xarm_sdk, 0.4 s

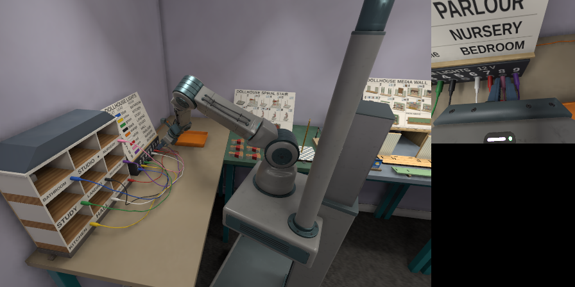R 729 -43 840, 64 25 -73, 36 -93 0, 11. Base. Camera -57 652 1426, 45 -75 -49, -86 -52 2
arm.set_servo_cartesian([729.1, -43.5, 839.9, -179.8, -43.3, 20.8])
arm.set_gripper_position(82)
base.move(0.0, 0.0, 0.0)

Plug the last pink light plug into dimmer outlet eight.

arm.set_servo_cartesian([742.3, -38.4, 839.7, -180.0, -44.1, 20.7])
arm.set_gripper_position(1)
